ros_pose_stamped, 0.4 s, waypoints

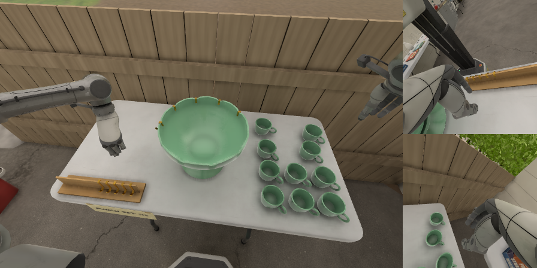R 583 -433 348, 2 2 -100, 63 -78 0, 34, tips 14 25 134, 25 76 136, 6 76 136, -11 77 131. L 488 374 166, 15 10 -98, 88 44 17, 17, tips 15 -27 134, 16 -74 136, 7 -47 80, -11 -44 71. Base. Head 7 50. Camera 132 9 727, 63 8 -77, 12 -99 0
right_pose: {position: {x: 0.5834, y: -0.4333, z: 0.3478}, orientation: {x: -0.942, y: -0.335, z: -0.011, w: 0.004}}
right_gripper: {position: 0.0344}
right_thumb: {thumb_x: 0.0144, thumb_y: 0.0253, thumb_z: 0.1340}
right_index: {index_x: 0.0252, index_y: 0.0756, index_z: 0.1355}
right_middle: {middle_x: 0.0065, middle_y: 0.0762, middle_z: 0.1356}
right_ring: {ring_x: -0.0114, ring_y: 0.0765, ring_z: 0.1315}
left_pose: {position: {x: 0.4877, y: 0.3742, z: 0.1658}, orientation: {x: 0.522, y: 0.849, z: 0.080, w: 0.037}}
left_gripper: {position: 0.0173}
left_thumb: {thumb_x: 0.0147, thumb_y: -0.0271, thumb_z: 0.1343}
left_index: {index_x: 0.0161, index_y: -0.0741, index_z: 0.1357}
left_middle: {middle_x: 0.0070, middle_y: -0.0471, middle_z: 0.0800}
left_ring: {ring_x: -0.0109, ring_y: -0.0437, ring_z: 0.0715}
base: {forward: 0.0000, left: 0.0000, turn_left: 0.000}
head: {pan: 0.119, tilt: 0.878}

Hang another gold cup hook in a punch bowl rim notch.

right_pose: {position: {x: 0.5834, y: -0.4332, z: 0.3476}, orientation: {x: -0.942, y: -0.335, z: -0.011, w: 0.004}}
right_thumb: {thumb_x: 0.0146, thumb_y: 0.0247, thumb_z: 0.1341}
right_middle: {middle_x: 0.0062, middle_y: 0.0758, middle_z: 0.1358}
right_ring: {ring_x: -0.0114, ring_y: 0.0772, ring_z: 0.1314}
left_pose: {position: {x: 0.3862, y: 0.4303, z: 0.1024}, orientation: {x: 0.704, y: 0.710, z: 0.002, w: -0.001}}
left_thumb: {thumb_x: 0.0143, thumb_y: -0.0267, thumb_z: 0.1343}
left_index: {index_x: 0.0159, index_y: -0.0736, index_z: 0.1357}
left_middle: {middle_x: 0.0068, middle_y: -0.0474, middle_z: 0.0794}
left_ring: {ring_x: -0.0109, ring_y: -0.0437, ring_z: 0.0712}
